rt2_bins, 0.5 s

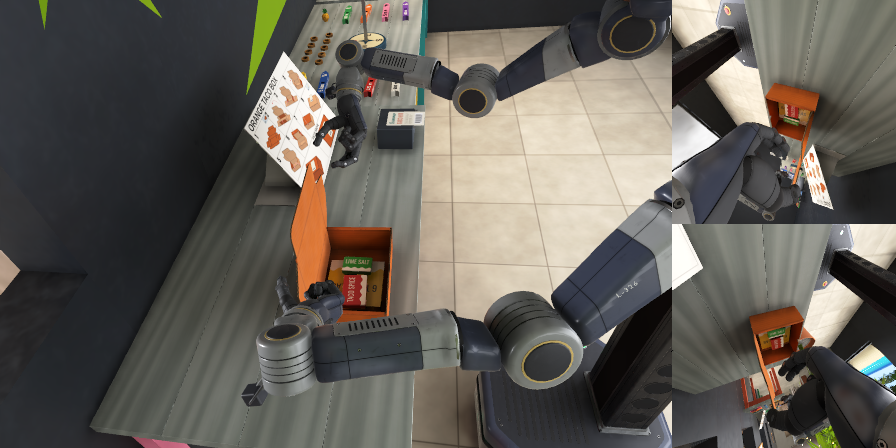R 652 -188 254, 52 84 -15, -61 25 -75, 49, tips 15 15 124, 24 79 125, 6 79 125, -10 40 67, -21 39 59. L 652 197 255, 52 -84 -15, 61 24 75, 48, tips 14 -15 124, 24 -78 125, 6 -79 125, -10 -41 67, -21 -39 60. Base. Camera 453 648 874, 17 -69 -70, -98 -12 -12

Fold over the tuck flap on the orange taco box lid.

0 136 176 128 127 127 130 125 128 128 128 128 128 128 128 128 128 128 128 128 128 128 128 136 77 128 130 127 126 127 128 128 128 128 128 128 128 128 128 128 128 128 128 128 128 128 128 128
